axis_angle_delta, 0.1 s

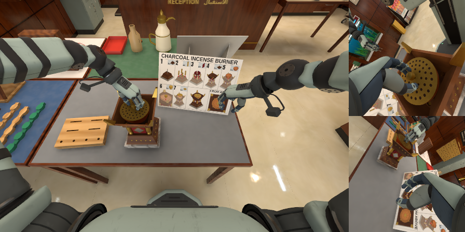R 428 -192 269, -1 -1 -100, 50 86 -1, 26, tips 13 20 104, 20 58 105, 6 58 105, -8 34 55. L 468 164 236, 1 0 -100, 38 93 1, 32, tips 12 -17 104, 20 -62 105, 6 -62 105, -8 -34 54. Base. Head 0 55. Camera 126 0 658, 57 0 -82, 0 -100 0

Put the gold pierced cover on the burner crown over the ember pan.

right gripper: 2.6; thumb: 0.0 0.0 0.0; index: 0.0 0.0 0.0; middle: 0.0 0.0 0.0; ring: 0.0 0.0 0.0
left position: -0.1 -0.1 1.5; gripper: 3.2; thumb: 0.0 0.0 0.0; index: 0.0 0.0 0.0; middle: -0.1 0.0 0.0; ring: 0.0 0.0 0.1
base: 0.0 0.0 0.0
head: -0.1 0.0
